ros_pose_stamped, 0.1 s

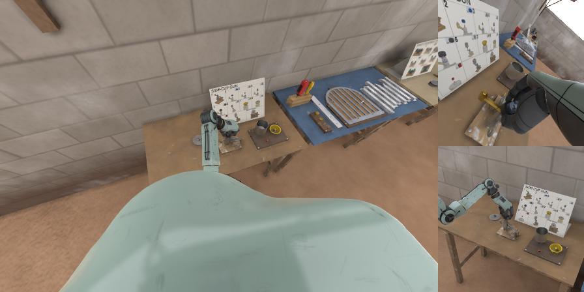R 566 -271 166, 0 0 -100, -1 -100 0, 30, tips 21 31 148, 31 80 150, 8 80 150, -13 51 67. Base. Camera 92 -24 942, 46 -18 -87, -36 -93 0
pose: {position: {x: 0.5657, y: -0.2711, z: 0.1655}, orientation: {x: 1.000, y: -0.003, z: 0.002, w: 0.000}}
gripper: {position: 0.0300}
thumb: {thumb_x: 0.0210, thumb_y: 0.0307, thumb_z: 0.1484}
index: {index_x: 0.0306, index_y: 0.0799, index_z: 0.1499}
middle: {middle_x: 0.0081, middle_y: 0.0798, middle_z: 0.1499}
ring: {ring_x: -0.0134, ring_y: 0.0513, ring_z: 0.0672}
base: {forward: 0.0000, left: 0.0000, turn_left: 0.000}

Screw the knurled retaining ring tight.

pose: {position: {x: 0.5647, y: -0.2707, z: 0.1654}, orientation: {x: 0.989, y: -0.151, z: -0.002, w: -0.001}}
gripper: {position: 0.0153}
thumb: {thumb_x: 0.0200, thumb_y: 0.0468, thumb_z: 0.1444}
index: {index_x: 0.0292, index_y: 0.0716, index_z: 0.1479}
middle: {middle_x: 0.0078, middle_y: 0.0706, middle_z: 0.1469}
ring: {ring_x: -0.0134, ring_y: 0.0504, ring_z: 0.0678}
